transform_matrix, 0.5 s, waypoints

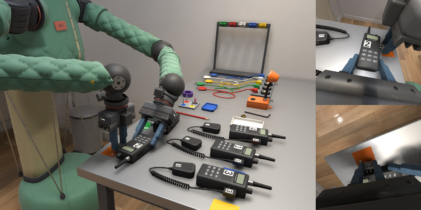R 632 -491 26, -1 1 -100, 30 95 1, 27. L 700 -444 28, -22 -73 -64, -96 30 0, 58. Camera 946 -1124 441, -27 89 -38, 96 29 0
right matrix: -0.954 0.298 -0.006 0.632 0.298 0.955 0.007 -0.491 0.008 0.005 -1.000 0.026; gripper: 0.027
left matrix: -0.193 -0.955 -0.225 0.700 -0.611 0.296 -0.734 -0.444 0.768 -0.005 -0.640 0.028; gripper: 0.058

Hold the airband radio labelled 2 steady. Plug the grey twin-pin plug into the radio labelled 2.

right matrix: -0.954 0.298 0.005 0.638 0.298 0.954 0.003 -0.493 -0.004 0.004 -1.000 0.026; gripper: 0.000
left matrix: -0.209 -0.947 -0.245 0.695 -0.606 0.321 -0.728 -0.443 0.768 -0.004 -0.641 0.028; gripper: 0.048
